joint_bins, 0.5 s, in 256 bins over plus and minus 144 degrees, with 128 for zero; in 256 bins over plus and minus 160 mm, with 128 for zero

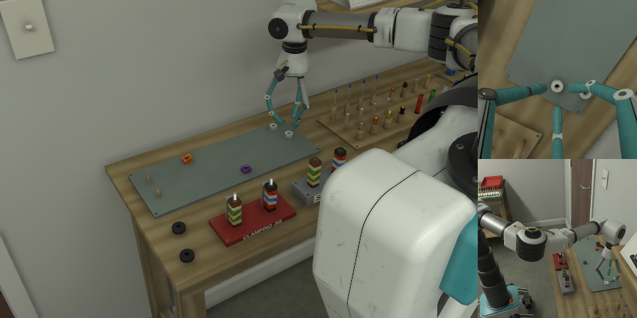R joints 72 53 -80 76 80 -82 31, 632 -456 52, 0 0 -100, 99 -15 0, 35, tips 0 -24 200, 21 12 200, -21 12 199. Torso joints 420. Camera -102 308 748, 61 -49 -62, -63 -78 -1

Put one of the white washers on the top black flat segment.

126 127 126 126 128 131 127 52 128 128 128 128 128 128 128 128 128 127
